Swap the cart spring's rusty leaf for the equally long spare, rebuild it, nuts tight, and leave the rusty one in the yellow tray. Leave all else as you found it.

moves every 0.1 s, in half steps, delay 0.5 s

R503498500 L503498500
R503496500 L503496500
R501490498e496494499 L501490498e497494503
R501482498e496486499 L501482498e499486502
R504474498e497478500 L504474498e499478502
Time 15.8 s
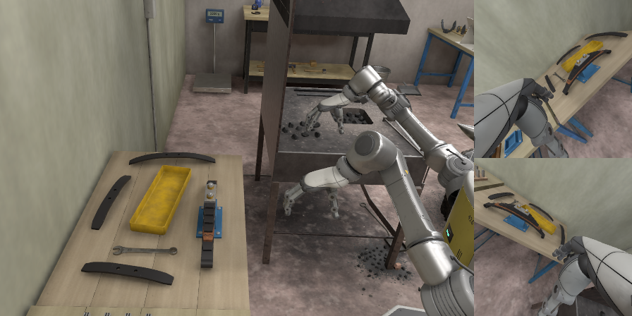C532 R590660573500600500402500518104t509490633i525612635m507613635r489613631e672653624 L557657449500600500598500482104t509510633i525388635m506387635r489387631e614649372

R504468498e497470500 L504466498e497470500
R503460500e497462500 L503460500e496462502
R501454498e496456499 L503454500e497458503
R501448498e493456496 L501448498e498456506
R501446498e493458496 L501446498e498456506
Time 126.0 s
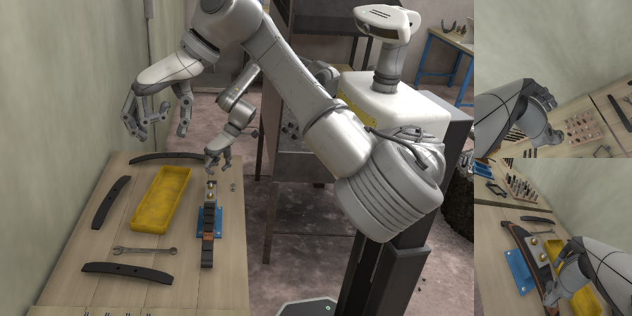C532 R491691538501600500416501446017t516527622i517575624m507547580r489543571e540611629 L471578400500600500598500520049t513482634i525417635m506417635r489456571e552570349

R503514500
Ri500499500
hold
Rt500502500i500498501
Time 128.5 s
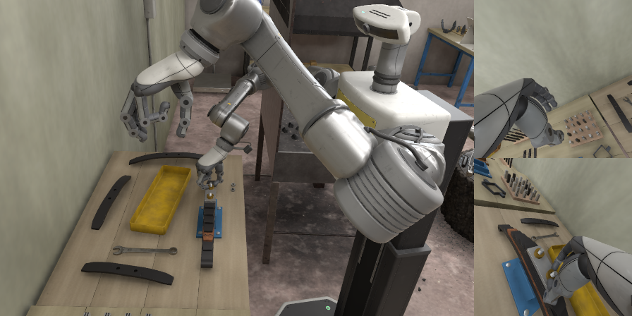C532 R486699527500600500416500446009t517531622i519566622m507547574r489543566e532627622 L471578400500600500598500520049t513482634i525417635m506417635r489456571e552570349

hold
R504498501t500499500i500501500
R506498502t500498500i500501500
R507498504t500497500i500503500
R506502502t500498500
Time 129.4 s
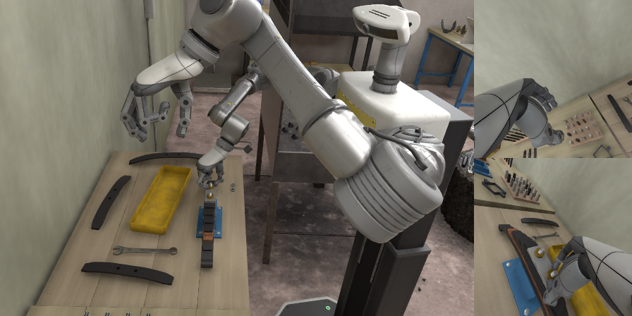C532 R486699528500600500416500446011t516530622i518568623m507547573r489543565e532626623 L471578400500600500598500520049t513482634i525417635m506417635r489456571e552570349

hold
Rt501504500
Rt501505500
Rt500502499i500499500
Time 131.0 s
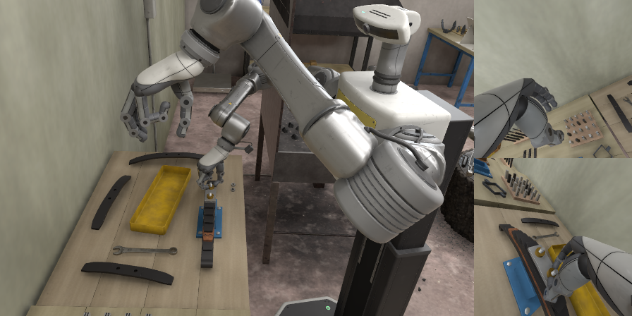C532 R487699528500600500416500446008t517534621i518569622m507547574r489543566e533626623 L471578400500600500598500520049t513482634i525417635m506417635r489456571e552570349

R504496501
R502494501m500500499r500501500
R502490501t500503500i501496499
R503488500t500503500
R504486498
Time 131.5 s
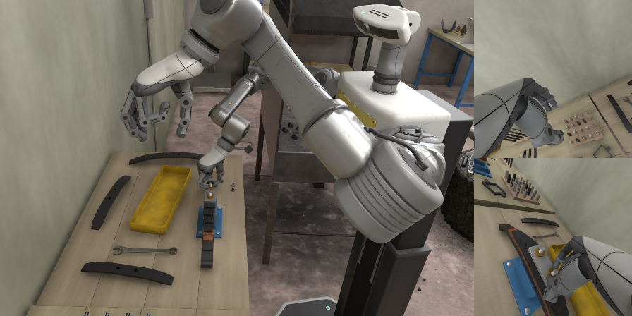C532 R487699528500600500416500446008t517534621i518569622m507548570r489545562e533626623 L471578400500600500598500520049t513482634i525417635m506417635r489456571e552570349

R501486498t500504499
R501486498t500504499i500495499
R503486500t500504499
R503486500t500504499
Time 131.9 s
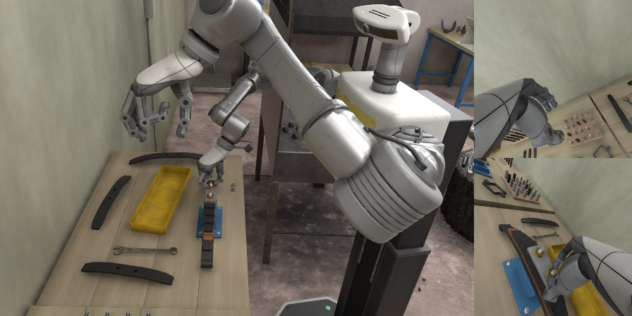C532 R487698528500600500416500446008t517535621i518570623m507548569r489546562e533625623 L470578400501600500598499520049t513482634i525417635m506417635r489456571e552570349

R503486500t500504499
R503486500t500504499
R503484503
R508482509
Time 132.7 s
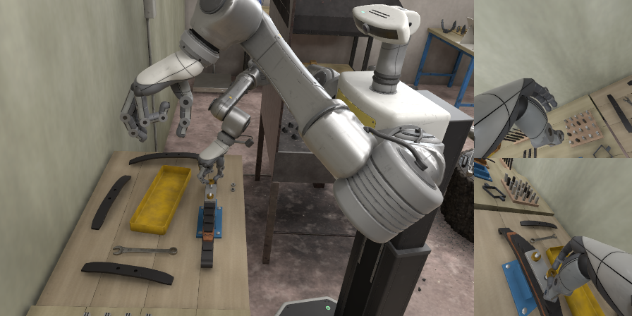C532 R487693528500600500416500446007t517535622i518569623m507548569r489546562e532622624 L471578400500600500598500520049t513482634i525417635m506417635r489456571e552570349

R549538572
R550552570
R547564565
R540576554
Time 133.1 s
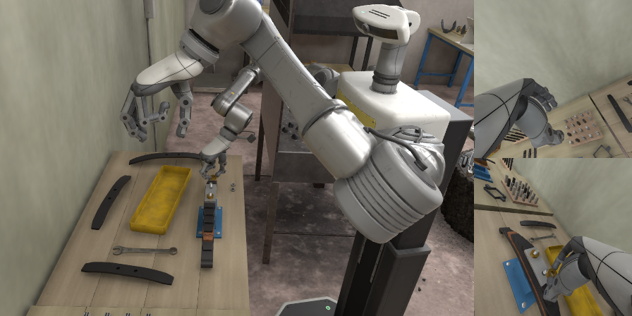C532 R489691532500600500416500446007t517535622i518569623m507548569r489546562e536617626 L470578400501600500598499520049t513482634i525417635m506417635r489456571e552570349

R531582543
R525582532
R519576524
R514560517
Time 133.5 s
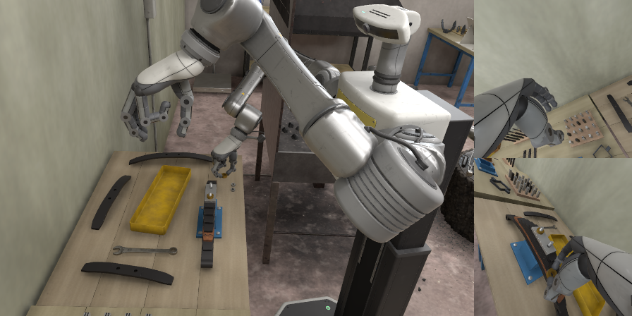C532 R499699547500600500416500446007t517535622i518569623m507548569r489546562e548607632 L471578400500600500598500520049t513482634i525417635m506417635r489456571e552570349

R509544511e518544500
R507532504e518540500
R504524501e513534498
R503520500e508528497
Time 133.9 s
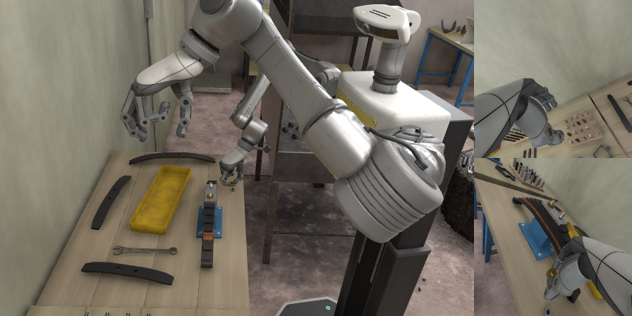C532 R506717557501600500416500446007t517535622i518569623m507548569r489546562e554612634 L471578400500600500598500520049t513482634i525417635m506417635r489456571e552570349

R501520498e508524499
R501516498
R501510498t500503499i500497499
Rt500501500i500499500
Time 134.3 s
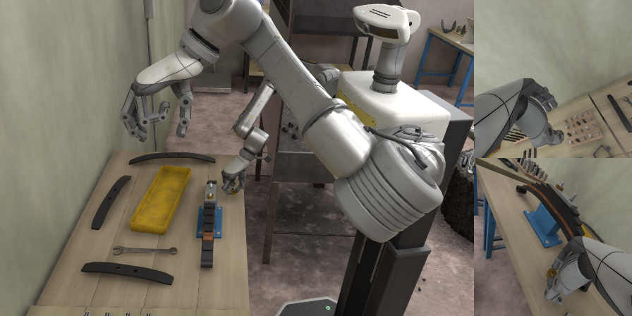C532 R508728560501600500416500446007t517535622i518569623m507548569r489546562e558622634 L471578400500600500598500520049t513482634i525417635m506417635r489456571e552570349

Rt500499500i500501500
hold
Rt500499500i500502500
Rt500499500
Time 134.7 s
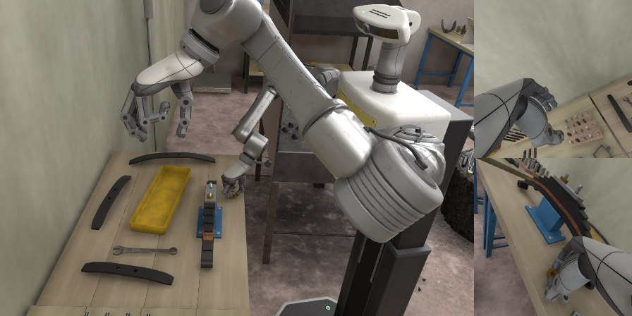C532 R508732560501600500416500446007t517535622i518569623m507548569r489546562e560627634 L471578400500600500598500520049t513482634i525417635m506417635r489456571e552570349

Rt499496500i499505501
Rt499495500i499506501
hold
Rt500499500i499505501
Ri499504500
hold
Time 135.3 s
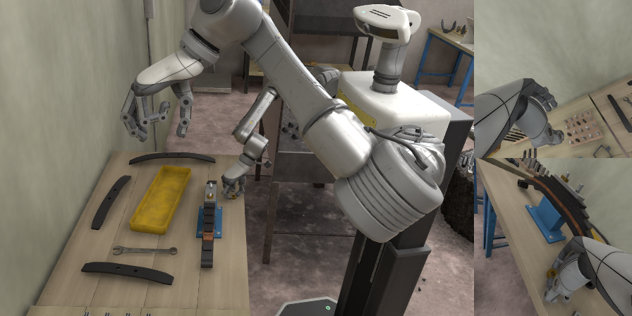C532 R508733560500600500416500446010t517533622i518570623m507548569r489546562e560627634 L471578400500600500598500520049t513482634i525417635m506417635r489456571e552570349

hold
hold
R503490500t500498500i500500501m500499511r500497509
R503476497t500500499
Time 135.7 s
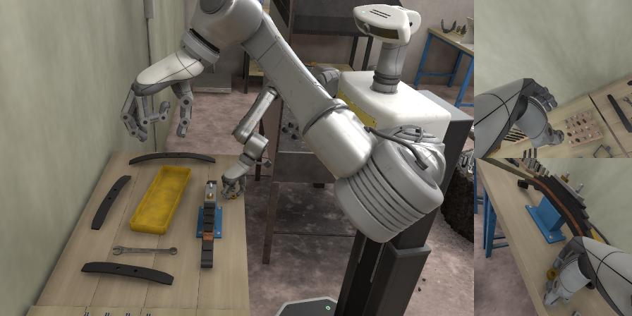C532 R508733560500600500416500446016t516529622i517574623m507548569r489546562e560627634 L471578400500600500598500520049t513482634i525417635m506417635r489456571e552570349

R501456493t500498500i500497500
R498436487t500499500
R493416483
R490406475
R488402468
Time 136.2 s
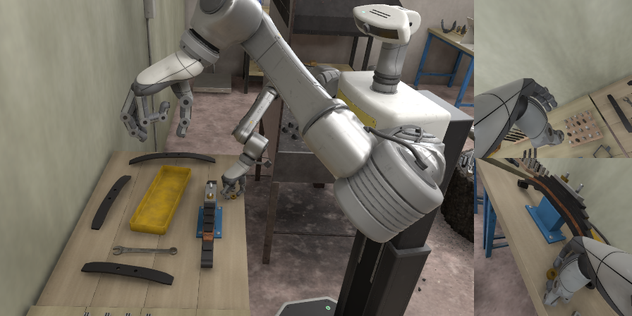C532 R508732560500600500416500446017t516529622i517577623m507547571r489545563e560626634 L471578400500600500598500520049t513482634i525417635m506417635r489456571e552570349

R486404464
R483412456
R478422446
R470442431
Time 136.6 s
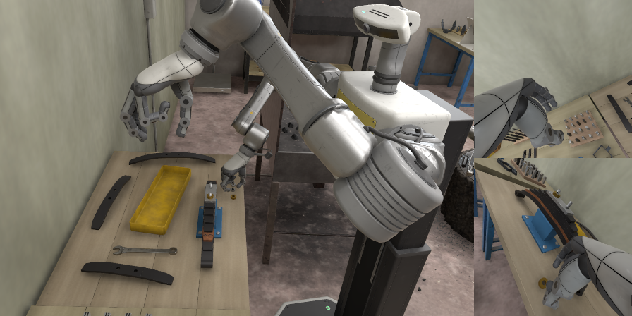C532 R507719558500600500416500446017t516527622i517574623m507547580r489543571e558617635 L471578400500600500598500520049t513482634i525417635m506417635r489456571e552570349

R465462419
R460484412
R460498409
R462508413
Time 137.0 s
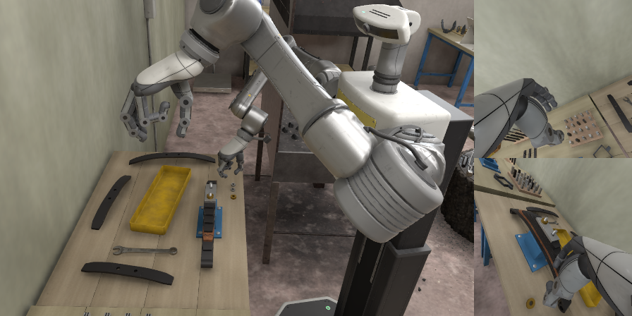C532 R503699550500600500416500446017t516527622i517574623m507547580r489543571e553606634 L471578400500600500598500520049t513482634i525417635m506417635r489456571e552570349

R466510423
R478514441
R487518460
R494524479
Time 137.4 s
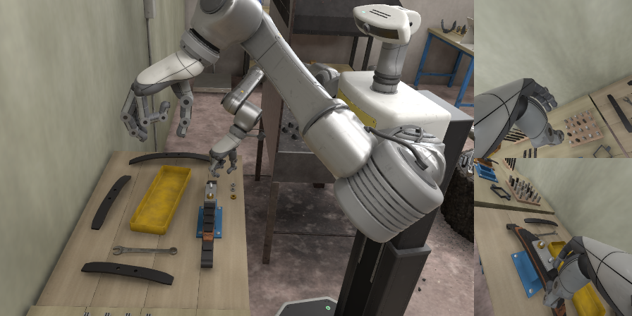C532 R496691534501600500416501446017t516527622i517574623m507547580r489543571e542620629 L471578400500600500598500520049t513482634i525417635m506417635r489456571e552570349

R498524493
R500520500
R500514500
R501506498
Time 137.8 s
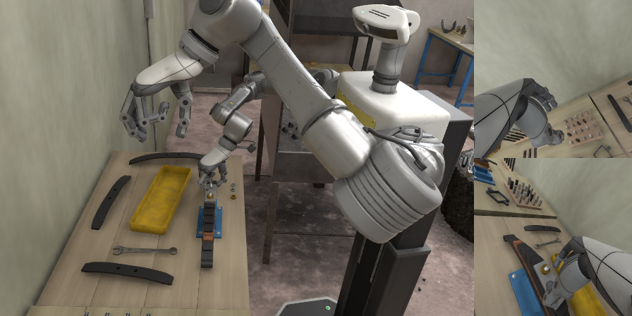C532 R488693517501600500416501446017t516527622i517574623m507547580r489543571e528637617 L470578400501600500598500520049t513482634i525417635m506417635r489456571e552570349

Ri500501501
Rt500501500i500500501
Rt501505500i500497501
R504504501
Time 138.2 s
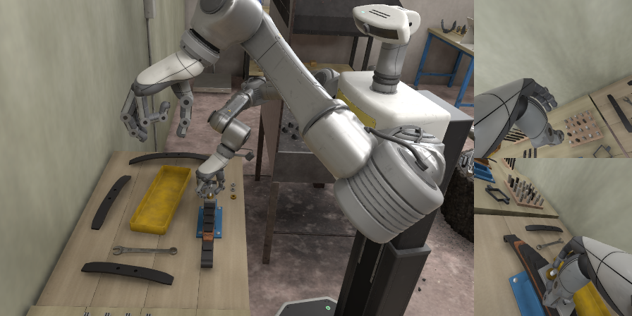C532 R487698514501600500416501446017t516527622i517574623m507547580r489543571e527641614 L471578400500600500598500520049t513482634i525417635m506417635r489456571e552570349

R504504501i501496501
Rt501504500
Rt500499500i500496501
Ri500496501
Rt500501500i500499500
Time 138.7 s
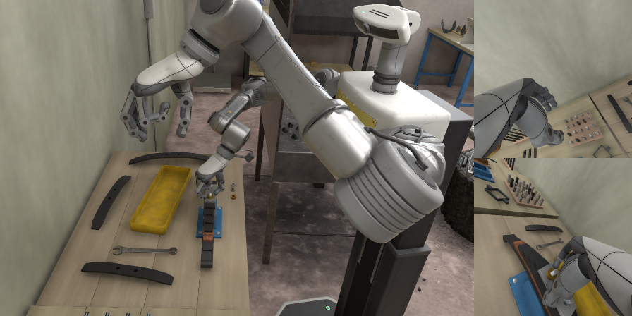C532 R487699514500600500416500446014t516529622i518572623m507547580r489543571e527642614 L471578400500600500598500520049t513482634i525417635m506417635r489456571e552570349

Rt500505499i500498499m500500498r500501498
Rt500506499i500497499m500500496r500500497
Rt500505499
Rt500504499m500500497r500500497
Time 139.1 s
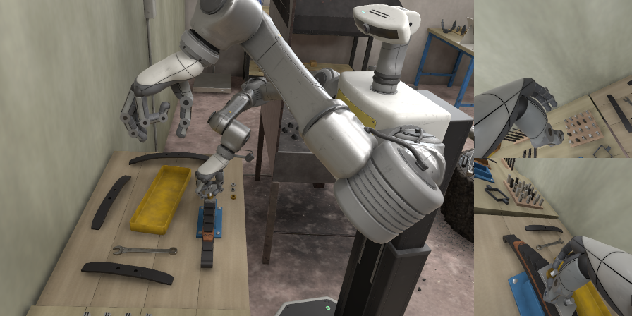C532 R487699514500600500416500446010t517532622i518569623m507547580r489543571e527642614 L471578399500600500598500520049t513482634i525417635m506417635r489456571e552570349

Rt500503499m500500497r500500497
Rt500503499m500500497r500500497
Rt500503499m500500497r500501497
Rm500500497r500501497
hold
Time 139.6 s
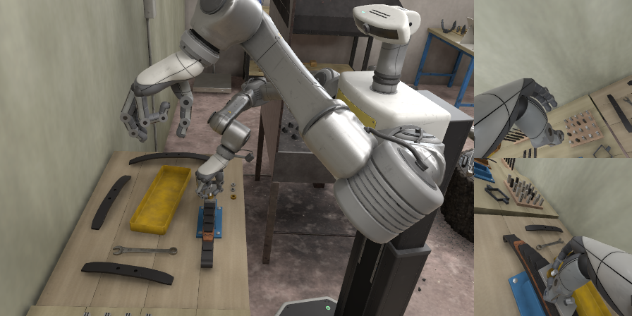C532 R487699514500600500416500446008t517534622i518568622m507547577r489543568e527642614 L471578400500600500598500520049t513482634i525417635m506417635r489456571e552570349

Rt500503500m500501497r500501498
R504502501
R504500501
R504498501
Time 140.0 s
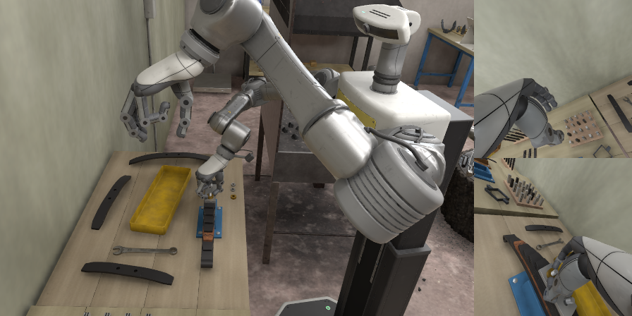C532 R487699514500600500416500446008t517534622i518568622m507547573r489544565e527642614 L471578400500600500598500520049t513482634i525417635m506417635r489456571e552570349

R504496501t500504499i501496499r500501500
R503492500
R502488501t500504499i501494499
R502486501t500504499
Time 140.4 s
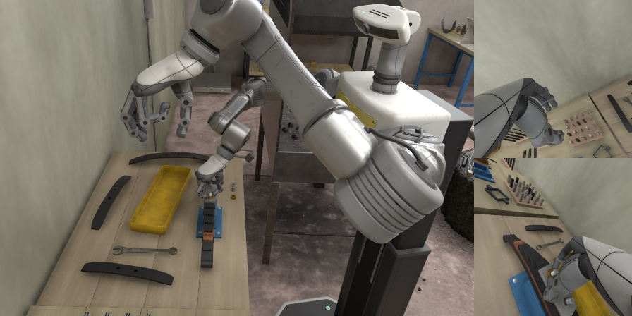C532 R487699514500600500416500446008t517534622i518568623m507548570r489545562e527642614 L471578400500600500598500520049t513482634i525417635m506417635r489456571e552570349

R503486500t500504499
R503486500t500504499i501495498
R503486500t500504499
R504486501
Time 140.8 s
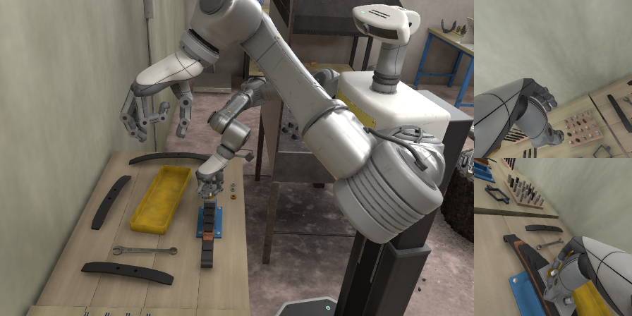C532 R487698514500600500416500446008t517535622i518569623m507548569r489546562e527641614 L471578400501600500598499520049t513482634i525417635m506417635r489456571e552570349

R504486501
R503486500
R503484503t500504499
R506482508t500504498
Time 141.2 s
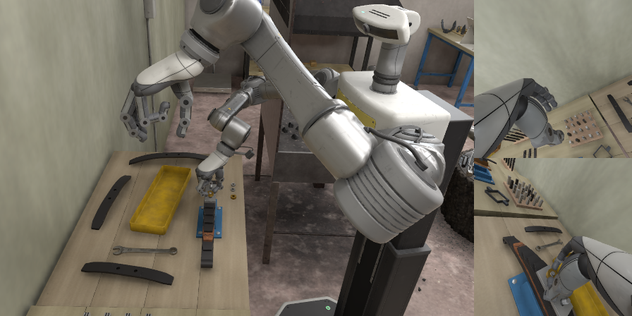C532 R487696514500600500416500446008t517534622i518568624m507548569r489546562e526640614 L471578400500600500598500520049t513482634i525417635m506417635r489456571e552570349

R514482515t500504498
R525492532t500504498
R537504551
R549514569
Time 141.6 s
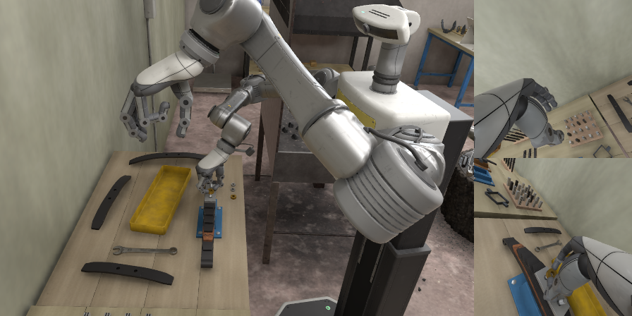C532 R487693514500600500416500446007t517534622i519568623m507548569r489546562e525638614 L471578400500600500598500520049t513482634i525417635m506417635r489456571e552570349

R558520577
R558528580
R555532577500500500500
R545532564
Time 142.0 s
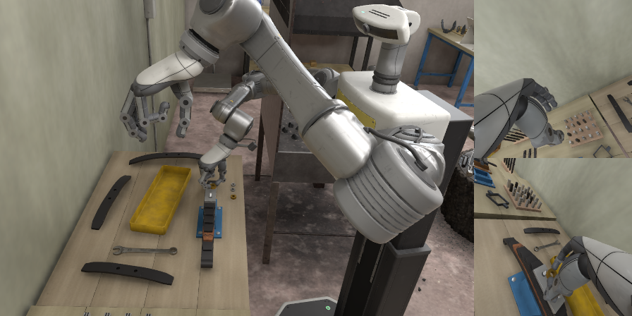C532 R489690518500600500416500446008t517534622i519568623m507548569r489546562e528634618 L470578399501600500598499520049t513482634i525417635m506417635r489456571e552570349

R537530549
R525528532
R517524520
R512522513
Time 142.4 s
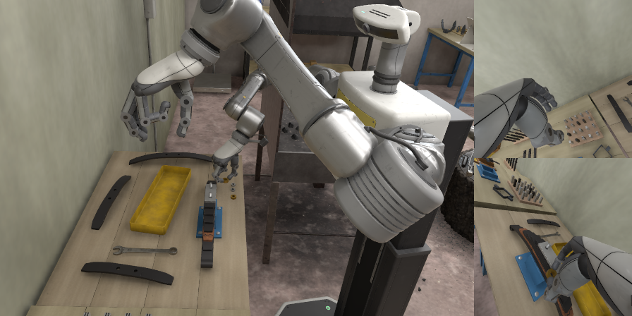C532 R500695534500600500416500446008t517534622i519568623m507548569r489546562e544621629 L471578400500600500598500520049t513482634i525417635m506417635r489456571e552570349

R509520511
R509520508
R508520507
R506522505
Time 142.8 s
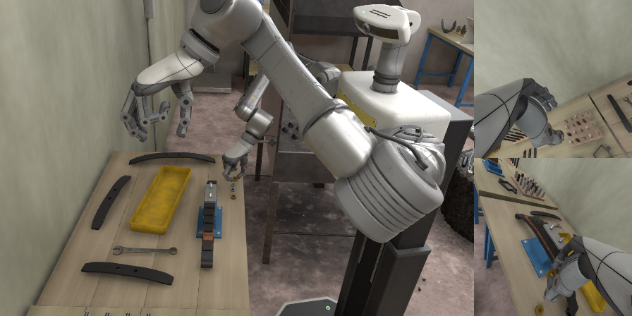C532 R508701545500600500416500446008t517534622i519568623m507548569r489546562e553612634 L471578400500600500598500520049t513482634i525417635m506417635r489456571e552570349

R506522505
R505522504
R504520501
R504522501
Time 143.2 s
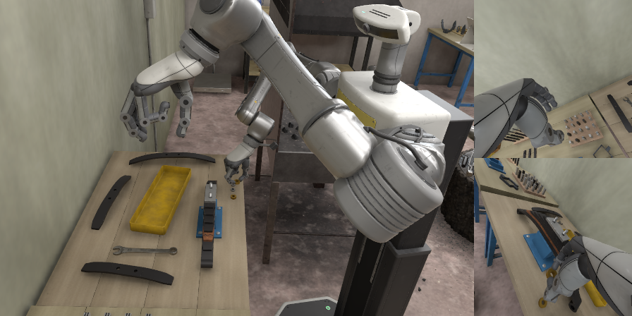C532 R510706548500600500416500446008t517534622i519568623m507548569r489546562e555613634 L471578400500600500598500520049t513482634i525417635m506417635r489456571e552570349

R504522501
R503522500
R503522500
R503522500
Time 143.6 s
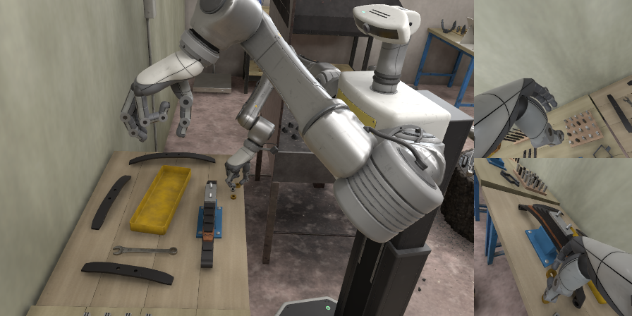C532 R511712549500600500416500446008t517534622i519568623m507548569r489546562e556617634 L471578400500600500598500520049t513482634i525417635m506417635r489456571e552570349

R501522498
R501522498
R501522498
R503522500t500504500
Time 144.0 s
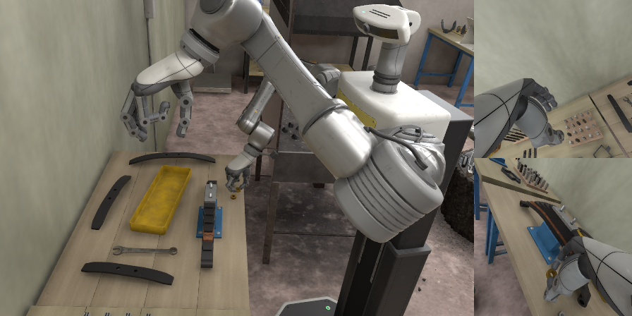C532 R511717549500600500416500446008t517534622i519568623m507548569r489546562e557621634 L471578400500600500598500520049t513482634i525417635m506417635r489456571e552570349

R503522500
R503522500
R501522498t500505499i500494498
R501522498e507526495
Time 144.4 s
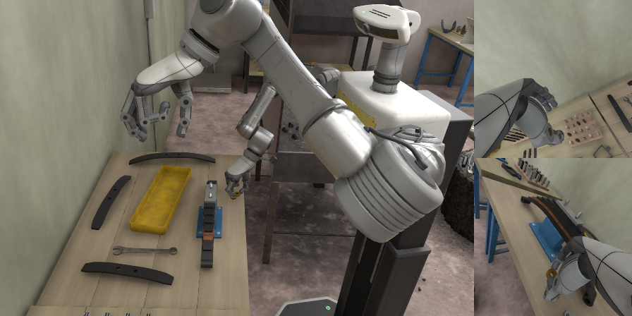C532 R511722549500600500416500446008t517534622i519568623m507548569r489546562e558626633 L471578400500600500598500520049t513482634i525417635m506417635r489456571e552570349

R503520500t500506498e512528495
R503516500e512524495
R503510500t500505499i500497499e510516498
R501506498t500502500i500499500
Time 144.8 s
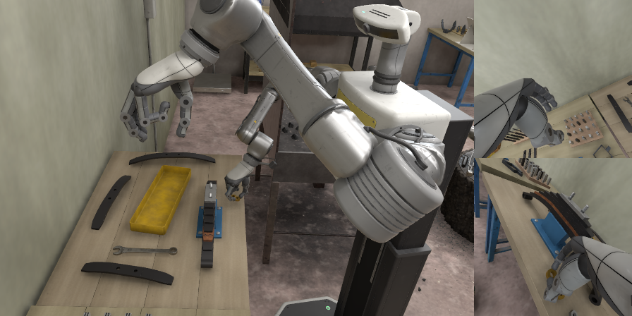C532 R511727549500600500416500446008t517534623i519567623m507548569r489546562e559630633 L471578400500600500598500520049t513482634i525417635m506417635r489456571e552570349

R501500498t500499500i500500499
Ri500500499
Rt500499500i500500499
Rt500499500i500501500
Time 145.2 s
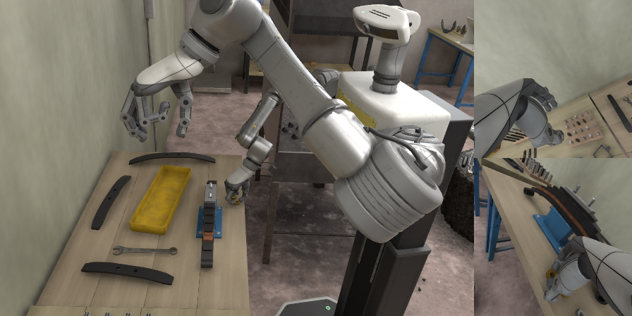C532 R511732549500600500416500446007t517534623i518566623m507548569r489546562e561635632 L471578400500600500598500520049t513482634i525417635m506417635r489456571e552570349

Rt500497500i500503500
Rt499493500i499506501m500499503r500499503
Rt499494499m500499506r500499505
Rt500497499i500502500m500499508r500499506
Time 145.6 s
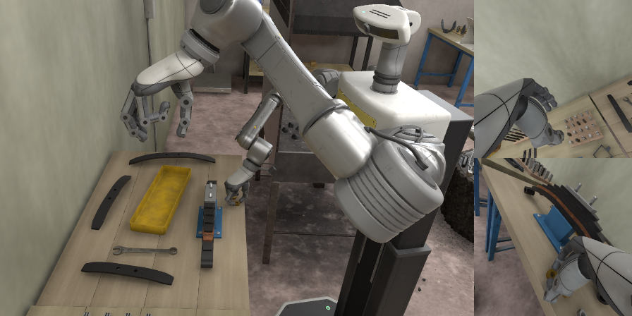C532 R511732549500600500416500446009t517533623i518568623m507548569r489546562e562636632 L471578400500600500598500520049t513482634i525417635m506417635r489456571e552570349

Rm500500507r500499505
Rt500502500r500499504
Rm500500503r500499503
hold
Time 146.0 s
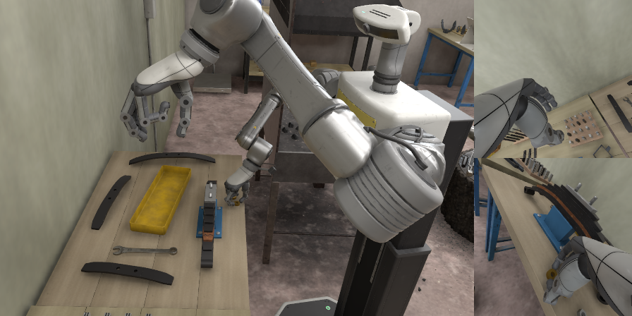C532 R511733549500600500416500446014t516530623i518571623m507548570r489546562e562636632 L471578400500600500598500520049t513482634i525417635m506417635r489456571e552570349

hold
hold
hold
R503498500
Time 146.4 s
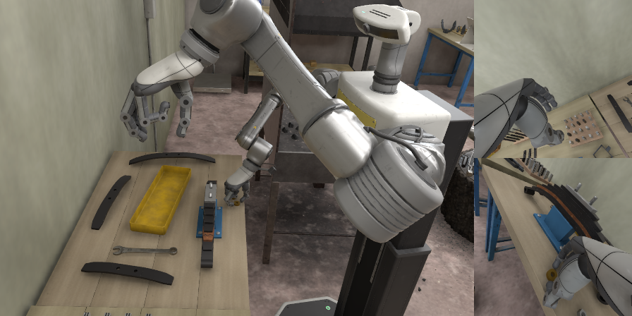C532 R511733549500600500416500446017t516527622i518573623m507547579r489544569e562636632 L471578400500600500598500520049t513482634i525417635m506417635r489456571e552570349

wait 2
R503490500
R503478500
R503456500
R501436498
R500418497
R495408493500504500500
R488406484500510500500
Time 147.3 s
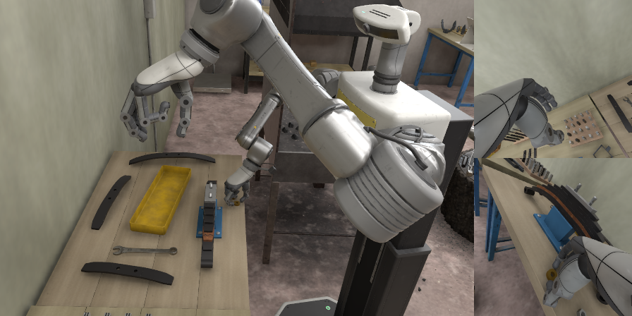C532 R511732549500600500416500446016t516528622i518573623m507547580r489544571e562636632 L471578400500600500598500520049t513482634i525417635m506417635r489456571e552570349

R481410473500514500500
R470418461500520500500
R460426449500528500500
R454436441500532500500
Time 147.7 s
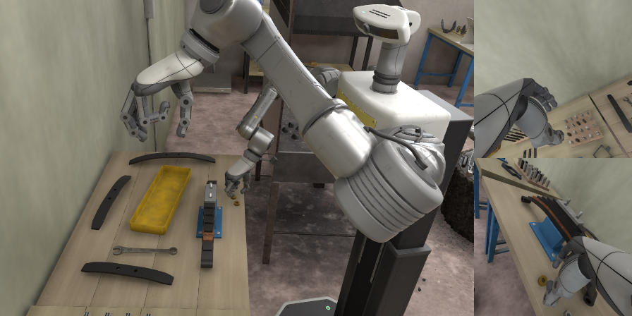C532 R511719549500600500416500446016t516528622i518573623m507547580r489544571e560626634 L471578400500600500598500520049t513482634i525417635m506417635r489456571e552570349

R449442437500534500500
R447446435500536500500
R450450438502534501500
R460462446502528501500
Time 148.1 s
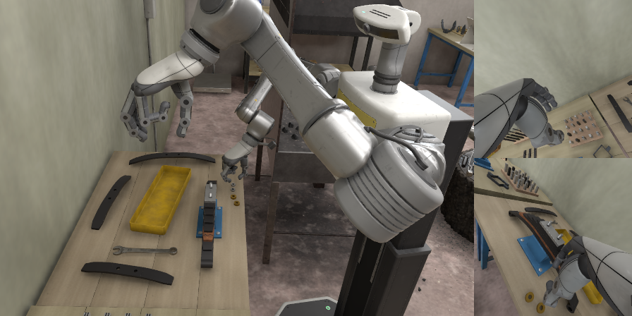C532 R506700544500600500411500455016t516528622i518573623m507547580r489544571e555619633 L471578400500600500598500520049t513482634i525417635m506417635r489456571e552570349

R469476457502524501500
R480496472502516501500
R488514484502508501500
R497520495500504500500
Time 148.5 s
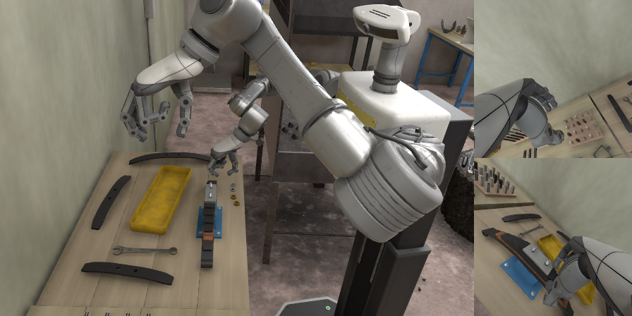C532 R495687531500600499402500479016t516528622i518573623m507547580r489544571e538637623 L471578400500600500598500520049t513482634i525417635m506417635r489456571e552570349

R501518498
R502510501
hold
hold
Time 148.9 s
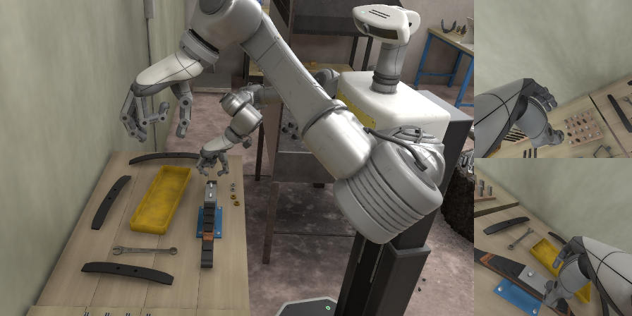C532 R488682521500600500400500497016t516528622i518573623m507547580r489544571e523646608 L470578399500600500598500520049t513482634i525417635m506417635r489456571e552570349

hold
Rt500499501i499502502
Rt498493506i500510508m499501512r500499506
Rt496480512i502525513m498515537r500500526
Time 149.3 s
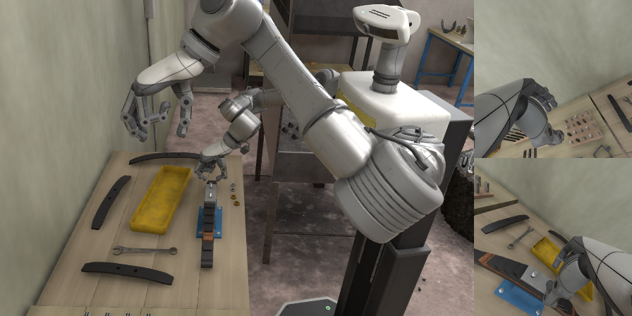C532 R487686521500600500400500499016t516528622i518573623m507547580r489544571e524649607 L471578400500600500598500520049t513482634i525417635m506417635r489456571e552570349

Rt494468510i504532509m498539550r498529554
Rt495471505i505524504m500562541r498558554
Ri505511500m501545520r500568532
Rt499492498i504506499m501527503r502540508
Rt499496499m501512500r502518498
